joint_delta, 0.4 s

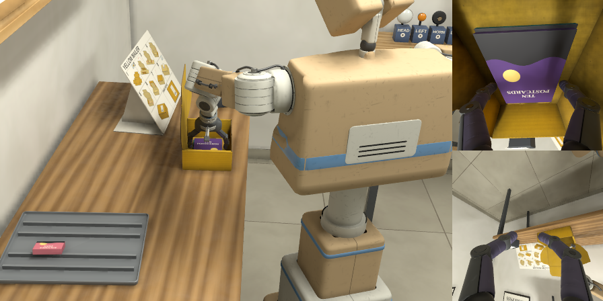R joints 78 64 -83 139 -55 -28 25, 378 -210 205, 50 40 -77, -63 78 0, 36, tips 0 -26 146, 0 26 147. L joints 78 16 -115 45 -40 3 22, 584 242 25, 36 -10 -93, 27 96 0, 109, tips 0 64 146, 0 -62 147. Torso joints 558. Base. Camera -1209 725 1048, 83 -26 -49, -28 -96 3

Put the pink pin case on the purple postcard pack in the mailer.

R500500500500500500500501t500500500i500500500 L573551532616431470528500t500500500i500500500 B500500500
